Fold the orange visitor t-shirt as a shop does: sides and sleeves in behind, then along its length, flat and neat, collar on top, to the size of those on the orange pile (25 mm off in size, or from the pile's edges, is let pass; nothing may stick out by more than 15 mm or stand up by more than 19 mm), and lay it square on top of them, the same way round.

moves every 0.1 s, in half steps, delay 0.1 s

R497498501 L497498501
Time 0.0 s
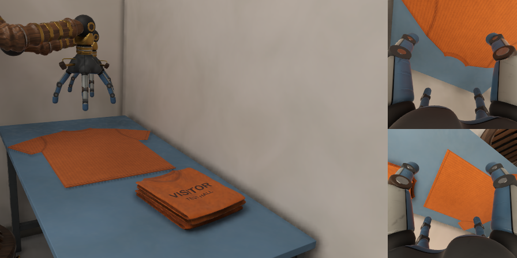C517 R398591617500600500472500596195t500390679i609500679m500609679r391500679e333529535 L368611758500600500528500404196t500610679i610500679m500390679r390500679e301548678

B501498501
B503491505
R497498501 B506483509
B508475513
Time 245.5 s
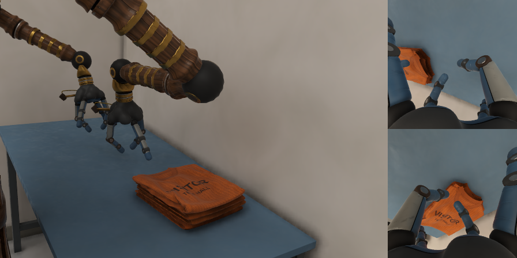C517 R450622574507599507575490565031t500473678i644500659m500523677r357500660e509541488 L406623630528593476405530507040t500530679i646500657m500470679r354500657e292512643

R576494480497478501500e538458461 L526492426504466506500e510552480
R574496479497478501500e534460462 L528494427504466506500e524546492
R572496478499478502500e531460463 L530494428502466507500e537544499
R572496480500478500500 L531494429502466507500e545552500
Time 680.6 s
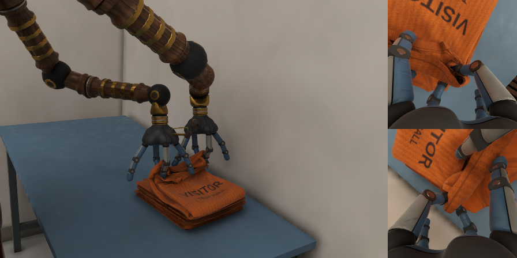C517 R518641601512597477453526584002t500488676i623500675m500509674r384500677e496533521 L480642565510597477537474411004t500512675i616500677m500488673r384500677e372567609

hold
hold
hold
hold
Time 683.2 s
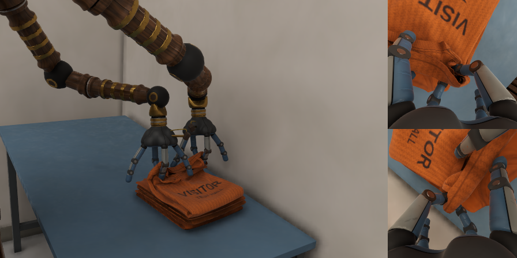C517 R517642602513597477454526585002t500488676i623500675m500509674r384500677e494534522 L480643566510597476537474411004t500512675i616500677m500488673r384500677e373567613

R505498482 L509498482 B502512497
R507496481 L510498480 B502513497
R509498482500498500500 L508498479501498498500 B502513497
R507498481 L508498479 B503514497
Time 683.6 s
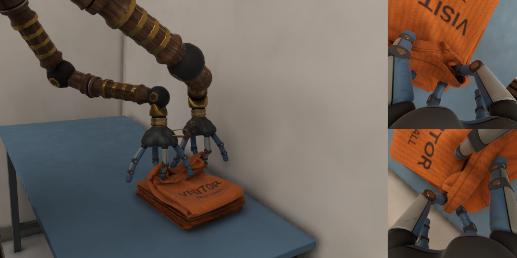C517 R517642602513597478454526585002t500488676i623500675m500509674r384500677e495534521 L480643566510597476537474411004t500512675i616500677m500488673r384500677e374567616

R508498479 L510498478 B503515497
R508498479 L512498479 B503515497
R509498478498498499500 L510498478500498500500e523492496 B503515497
R510498478 L509498478e523492496 B503515496
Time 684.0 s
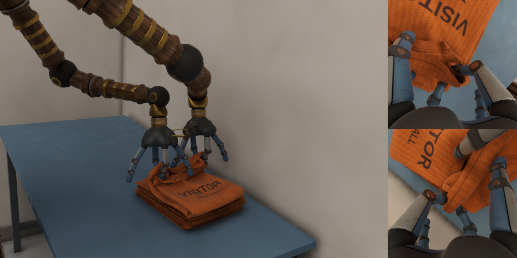C517 R517642602513597477454526585002t500488676i623500675m500509674r384500677e494535521 L480643566510597476537474411004t500512675i616500677m500488673r384500677e376567620

R510498478500498500500 L510498478e523494491 B503515496
R509498476 L511498476499498497500e521496489 B503516497
R509498478 L511498476 B503517497
R509498478 L511498476500498500500 B503517496
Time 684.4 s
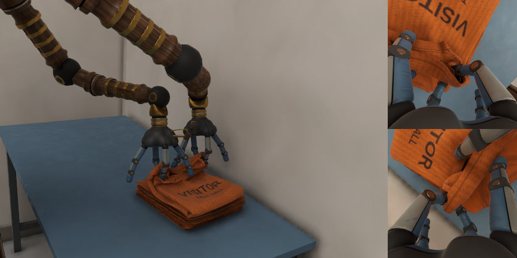C517 R517642602513597477453526585002t500488676i623500675m500509674r384500677e493535521 L480643566510597476537474411004t500512675i616500677m500488673r384500677e378565624

R509498478500498500500 L511498476 B503516496
R509498478 L511498476 B503516497
R509498478500498500500 L511498476501498498500 B503516497
R510496478 L511498476 B503517496
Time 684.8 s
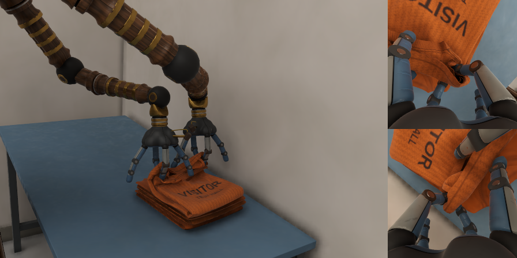C517 R517642602513597478453526585002t500488676i623500675m500509674r384500677e491536521 L480643566510597476537474411004t500512675i616500677m500488673r384500677e380565627

R510496478 L511498476 B503517496
R510498478498498499500 L509498476498498499500e525490490 B503516496
R508498479 L509498478 B503516496
R508498479500498500500e508494490 L510498478 B503516497
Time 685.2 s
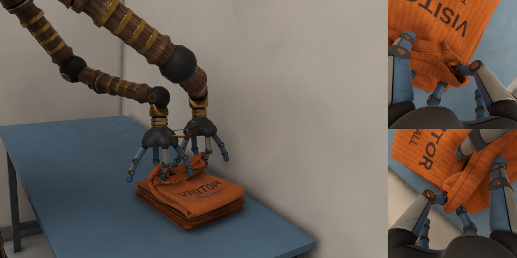C517 R518642601513596477454526585002t500488676i623500675m500509674r384500677e489536522 L480643565510597476537474411004t500512675i616500677m500488673r384500677e382563632

R508498479 L510498478501498498500 B503515497
R510496480 L510498480 B502514497
R508498479500498500500 L510498480 B502514497
R507498481 L508498479 B503514497
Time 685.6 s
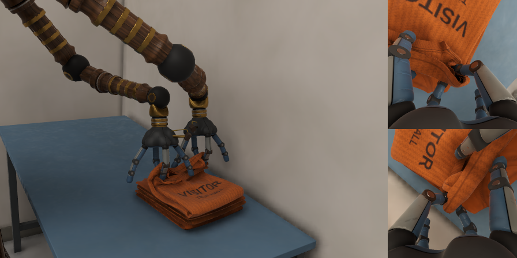C517 R518642601513597477453526585002t500488676i623500675m500509674r384500677e487535522 L481643565510597476537474411004t500512675i616500677m500488673r384500677e384562634

R506498483 L507498481500498500500 B503514496
R506498483 L508498484 B502513497
R506498485 L506498483 B502512497
R506496485500498500500 L505498482 B502512498
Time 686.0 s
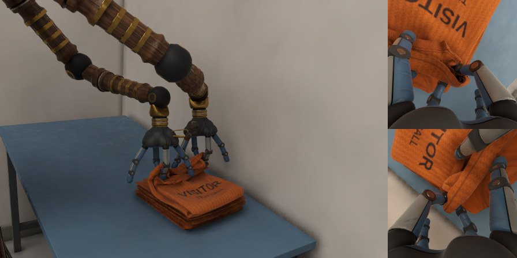C517 R518642601513597477454526585002t500488676i623500675m500509674r384500677e486535522 L481643565510597477537475411004t500512675i616500677m500488673r384500677e385561636

R506496485 L505498482 B502511498
R503498486 L505496487499498497500e517488494 B502510498
R502498488 L507496488e517488494 B502509497
R504498491 L506498489 B502509498
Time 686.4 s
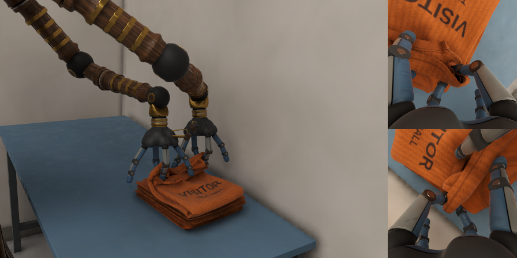C517 R518642601513597477454526585002t500488676i623500675m500509674r384500677e484535523 L481643565511597476537474411004t500512675i616500677m500488673r384500677e386560638

R504498491500498500500 L502500488 B502508498
R502496490 L502498490500498500500 B501507498
R502496490 L501498492 B501506499
R501498492 L500498494 B501505499
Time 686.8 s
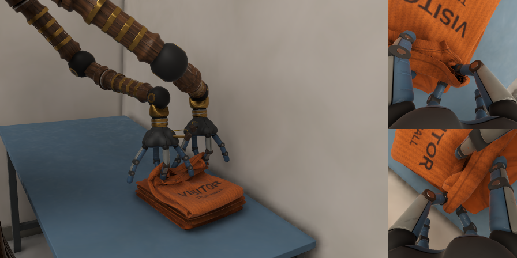C517 R518642601512597478453526585002t500488676i623500675m500509674r384500677e482535523 L481643565510597476538474411004t500512675i616500677m500488673r384500677e388559639

R500498496 L500498494 B501504499
R499498497 L500498496 B500504499
R499498497 L499498497
B500502500
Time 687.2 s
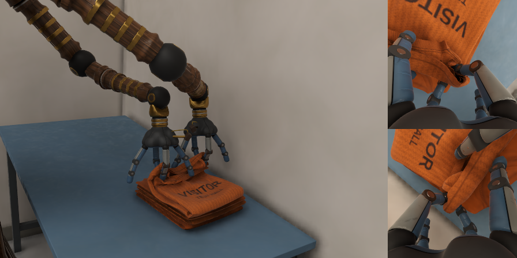C517 R518642601512597477454526585002t500488676i623500675m500509674r384500677e481535523 L481643565510597476537474411004t500512675i616500677m500488673r384500677e388558640

hold
L498498499
hold
hold
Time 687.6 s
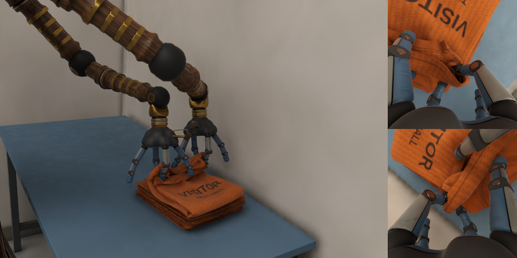C517 R518642601512597477454526585002t500488676i623500675m500509674r384500677e481535523 L481643565510597476537474411004t500512675i616500677m500488673r384500677e388558640

hold
hold
L496496500
R497496501e503506503 Le506506502
Re506512500 Le507514505
